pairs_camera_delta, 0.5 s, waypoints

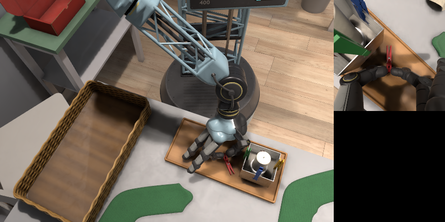R 186 146 906, 7 79 61, -97 20 -16, 6, tips 0 -16 158, 30 122 159, 0 13 159, -30 120 161. Camera 889, -9 -49 -87

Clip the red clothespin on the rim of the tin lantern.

position x=-2 y=-4 z=-4 rotation rx=+0.1 ry=-0.9 rz=-1.2 grip=-6 thumb thumb_x=+0 thumb_y=+4 thumb_z=-2 index index_x=+0 index_y=-15 index_z=+11 middle middle_x=+0 middle_y=-6 middle_z=-2 ring ring_x=+0 ring_y=-12 ring_z=+9
